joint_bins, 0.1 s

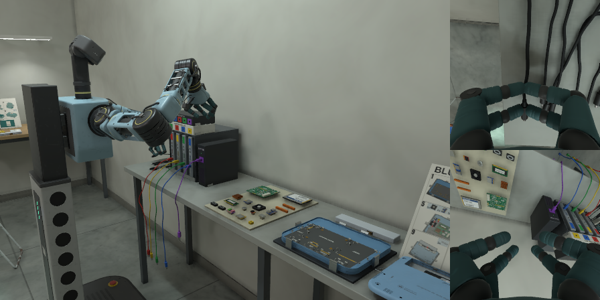R joints 139 90 -100 122 103 -91 -74, 418 -332 1122, 50 18 -85, -34 94 1, 36, tips 19 -26 111, 19 26 111, -19 18 131, -19 -19 131. L joints 86 50 -104 67 95 -72 110, 557 369 788, 0 0 -100, 6 -100 0, 0, tips 19 5 108, 19 -6 108, -19 -9 108, -19 8 107. Torso joints 633. Base. Camera -377 -1464 1324, 60 76 -24, 78 -62 -1

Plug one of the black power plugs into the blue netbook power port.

128 128 128 128 128 128 128 83 128 128 128 128 128 128 128 128 128 128 128 128 141 135 126 143 128 121 119 0 128 128 128 128 128 128 128 128 128 128 128 128 128 128 128 128
